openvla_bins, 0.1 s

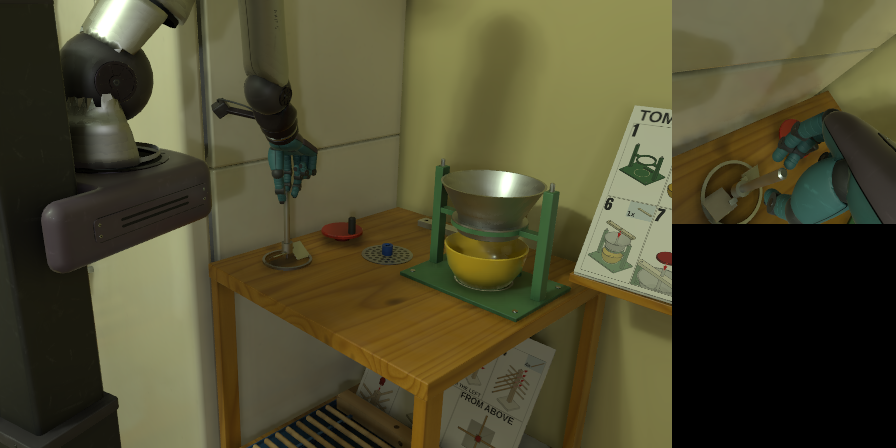R -94 -59 1192, -1 94 33, 29 -31 90, 28, tips 15 26 124, 23 68 125, 6 68 125, -10 40 66, -21 39 59. Base. Camera 483, 1 -94 -33

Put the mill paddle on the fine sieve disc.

128 129 128 128 128 128 72 128 128 128 128 128 128 128 128 128 128 128 128 128 128 128 128 128 128
